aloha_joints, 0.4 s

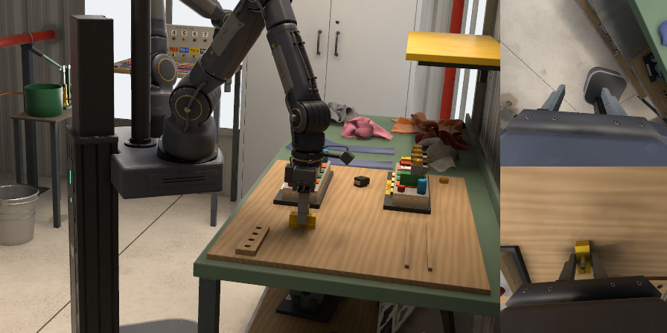R joints 33 23 -42 107 14 37 -50, 198 -560 37, -1 0 -100, -51 -86 0, 28. L joints 26 2 7 115 -23 58 3, 336 359 168, 0 0 -100, 18 -98 0, 70. Torso joints 541. Base. Camera -491 -1883 562, 37 89 -27, 93 -38 4
[0.459, 0.043, 0.127, 2.003, -0.403, 1.016, 0.049, 0.63, 0.580, 0.394, -0.739, 1.875, 0.241, 0.648, -0.868, 0.25, 0.541, 0.000, 0.000, 0.000]

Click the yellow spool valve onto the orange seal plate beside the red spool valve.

[0.459, 0.043, 0.127, 2.003, -0.403, 1.016, 0.049, 0.63, 0.574, 0.388, -0.744, 1.876, 0.235, 0.654, -0.864, 0.00, 0.541, 0.000, 0.000, 0.000]
